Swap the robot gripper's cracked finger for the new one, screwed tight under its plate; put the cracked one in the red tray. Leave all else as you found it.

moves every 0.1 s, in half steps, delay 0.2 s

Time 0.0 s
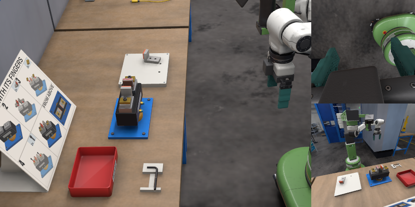C540 R571727516500600500490500599094e651679534

hold
B501504504
B502513515
B503525529
B504535540
B504542548
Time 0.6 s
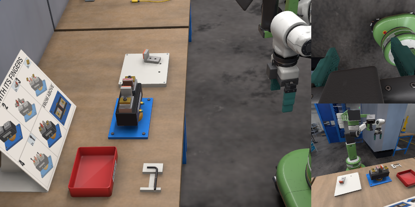C540 R574727509500600500487500599094e652679531

B504545552
B504544551
B504540546
B504531536
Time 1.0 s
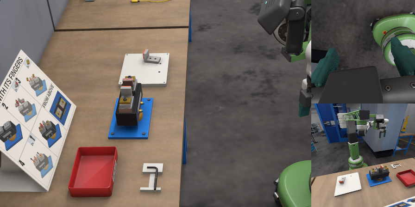C540 R590727477500600500472500596094e664679511

B503520523
hold
hold
hold
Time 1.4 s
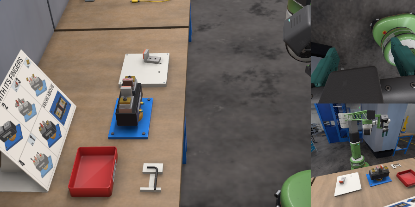C540 R602727458500600500464500593094e674679497

hold
hold
hold
hold
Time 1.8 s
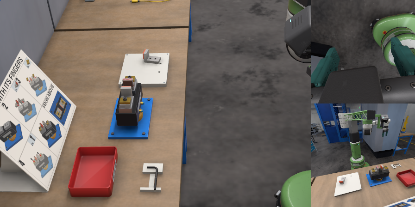C540 R603727458500600500463500593094e675679497

R499530502500500500460
R493562503500498500460
R484592505502496501460e497550483
R472608512503492502500e489556475
R453612520506486502500e483562463
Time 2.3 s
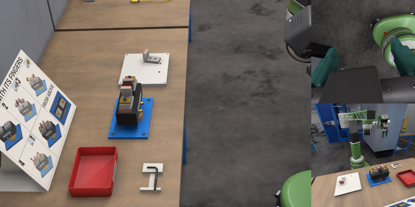C540 R602733459500600500463500593094e675683496

R436606528508482503460
R415592535508478506460
R400576539510474507460
R391558542511470508500
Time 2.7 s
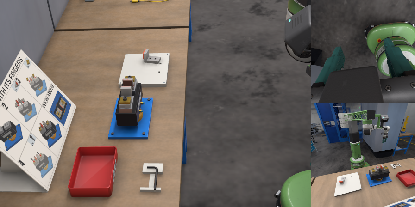C540 R592756462498600504455495589068e671696488

R386546546513468509500e426554439
R382532548512468511500
R377522547512468511500
R374514547511466513500
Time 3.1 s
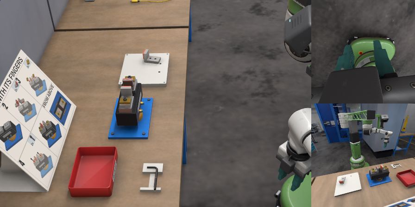C540 R570770471491599511438486577032e657709475

R374508547511464513500
R372502548509466514500e400538465
R373498546509466514500e396532469
R373494546507466515500
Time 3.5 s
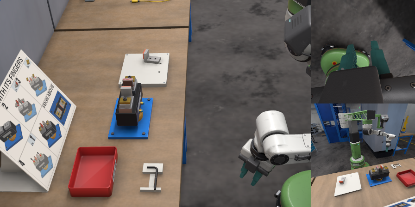C540 R543774481480597516422475558028e637720464

R372490543505464516500
R372488543505466516500
R374488542505466516500e389522496
R376492541503466517500e389518504
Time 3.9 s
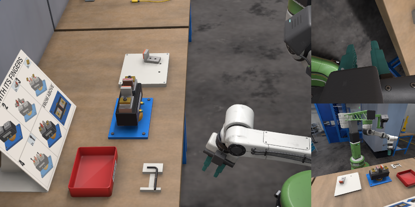C540 R516773490467593514414464535028e614726458

R386496538503468517500e399520511
R416506528501476513500
R447516516500484510500
R475512504
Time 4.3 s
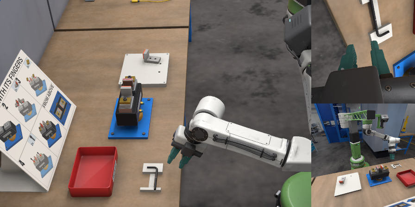C540 R490772499454589507412454513028e590731458

hold
hold
R500498500
R498502499500500500486
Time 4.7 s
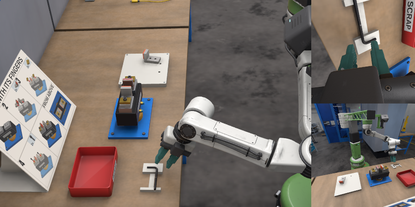C540 R483775501450587504414450507028e585734460

R491512491
R486522482
R482528477
R482530477
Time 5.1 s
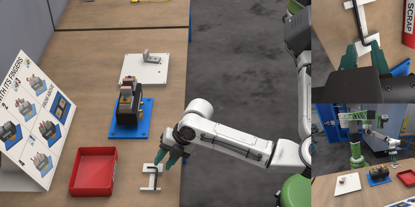C540 R482776500450587504414450507028e585735461

R481530486
R484528495e488506506
R490518500
hold
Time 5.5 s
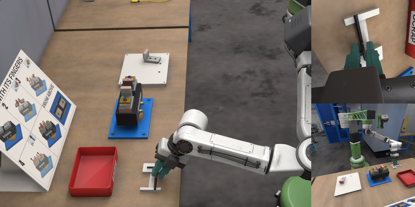C540 R478783496450587504414450507014e584738462

hold
R500498500498500499486
hold
hold
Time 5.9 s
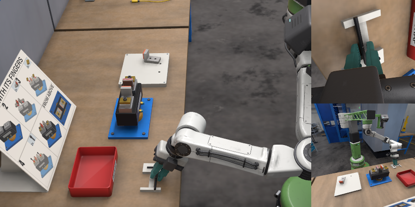C540 R477784496450587504414450507014e583738462

hold
hold
hold
hold
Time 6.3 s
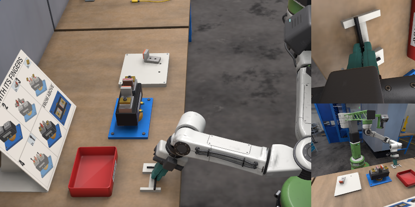C540 R477784496451587504413450507006e582737462

hold
hold
hold
R501498498
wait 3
R502492501
R501480506500502500500
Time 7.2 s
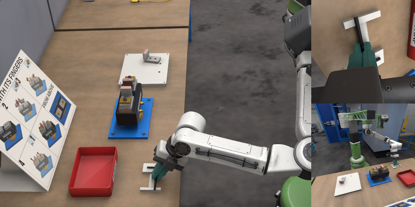C540 R477784496451587504413450507006e582737462

R497458525499516492500
R495440551495536479500
R493430579489556467500e390412499
R491428597485570459500e361400518
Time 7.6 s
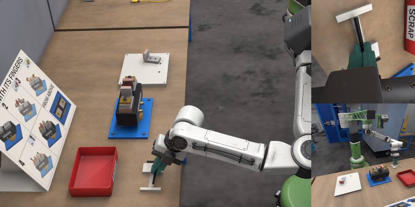C540 R476778499455589507412454514006e580735461

R488430605478576459500e347400545
R487436604471578462500e349408569
R486440601466578465500e357410589
R486444598462578470500e369416606
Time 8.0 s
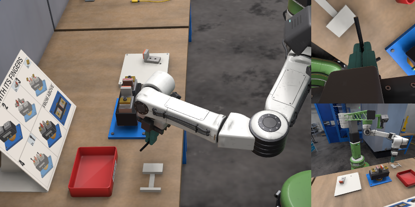C540 R474763519486599509423484562006e553715465

R482446596458578477500
R477446597455578484500e400402632
R472448596451578492500e422388639
R469448594452578498500e444396639
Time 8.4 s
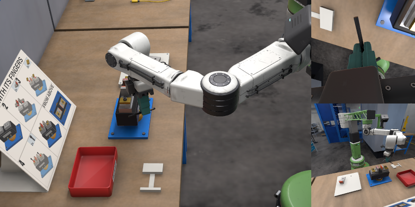C540 R470752540506598482470519594006e525697486

R468454595452578505500e462420635
R466454599455578512500e474438624
R462458603457578518500e485452613
R459462604460578525500e492464596
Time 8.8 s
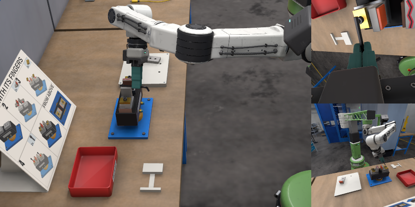C540 R463741560486586450523552582006e511677515

R460472610462580532500e497476579
R463484609468576534500e499484566
R471508588479560529500e498500548
R481530560488542521500e495514531
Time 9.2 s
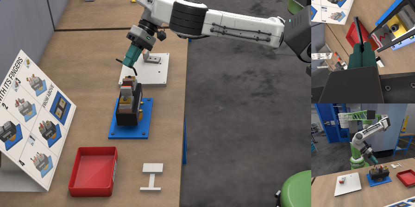C540 R454734583441563448547578541006e509669536

R491536530495522511500e494520515
R497528510499508504500e495516506
hold
hold
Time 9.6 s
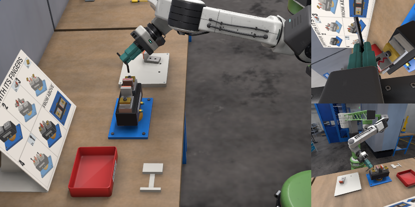C540 R451739594422550461545587521006e508670545

R501500498
hold
R500500500
hold
R501502498
R504506498502502501500
R504508498
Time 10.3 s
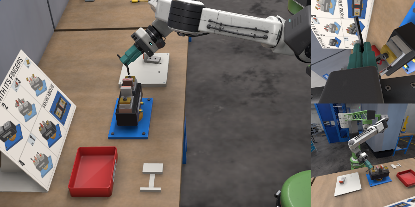C540 R451741594422550462545587522006e507671545

R501508498
R500508500
R500506500
R501506498
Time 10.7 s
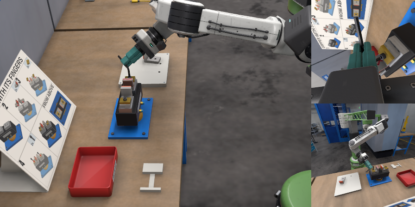C540 R451742593422550463545587522006e507672544

R501506498
R501508498
hold
hold
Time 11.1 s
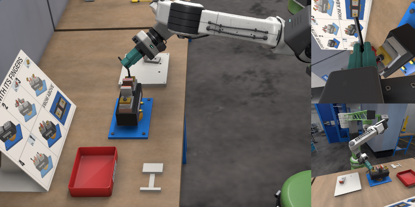C540 R451744593422550463545587522006e507673544

R497500498500486500500
R494502495500472500500
R493502493500466500500
R493502493500468500500
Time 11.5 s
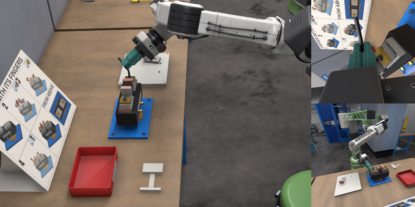C540 R451744593423550460544587524006e507674545

R494502491500468500500e498522540
R494502491500466500500e501518540
R494502491502466501500
R495504489500466500500e503518540
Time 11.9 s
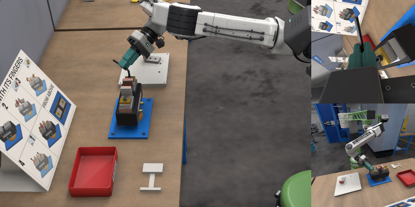C540 R449744592435549443537587533006e506679553

R495504489500468500500e506512544
R495502489502470501500e505514538
R497502493502480501500
hold
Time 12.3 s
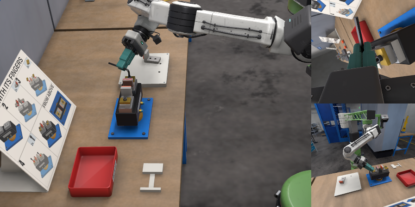C540 R448744590451549428527587540006e506682562

hold
R500502500500506500500
R502502501500510500500
R502496501
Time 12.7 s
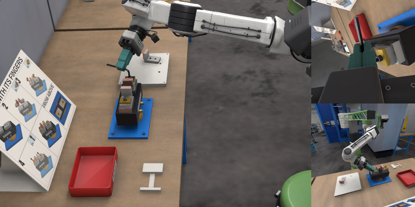C540 R448744589457549424523587543006e507684565

R500490500
R500482500
R500482500
R500490500
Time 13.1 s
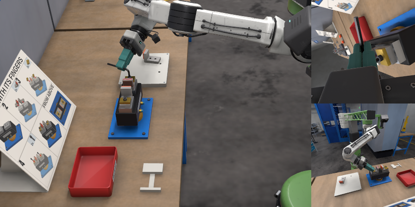C540 R448743590454549426525587542006e507682564

R500496500
hold
hold
R507480483508492496500
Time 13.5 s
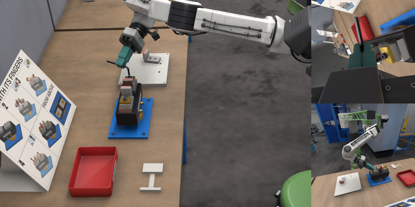C540 R448741590454549426525587542006e507681563

R515466462516478492500e500464466
R529476425529458487500e496464433
R543500400542438483500
R548518382552428486500
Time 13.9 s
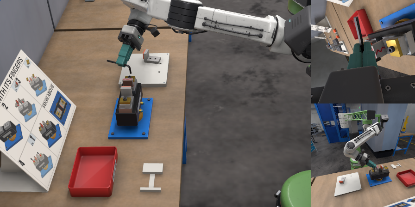C540 R450737584464557426523582552006e507678559

R550530380556426491500
R548540382557424499500
R543544386557424507500e542540316
R539548388555426515500e565544315
